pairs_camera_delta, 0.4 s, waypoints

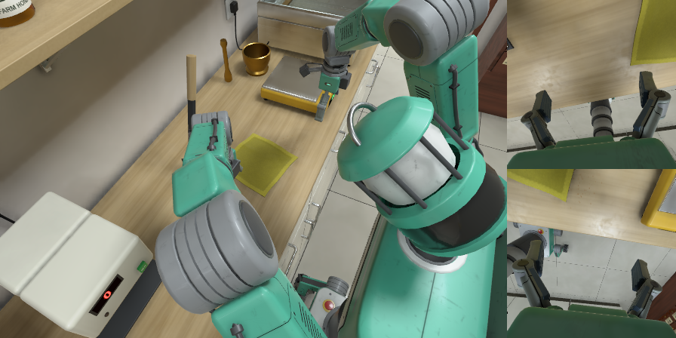R 225 -192 929, 4 60 80, 49 -71 50, 116. L -74 51 786, 4 60 80, 49 -71 50, 116. Base. Camera 828, -4 -60 -80

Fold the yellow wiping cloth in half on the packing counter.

R: position x=+0 y=-1 z=+2 rotation rx=-0.2 ry=+0.0 rz=+0.0 | L: position x=+1 y=-1 z=+2 rotation rx=-0.2 ry=+0.0 rz=+0.0 | base forward=-11 left=+4 turn_left=+0.0
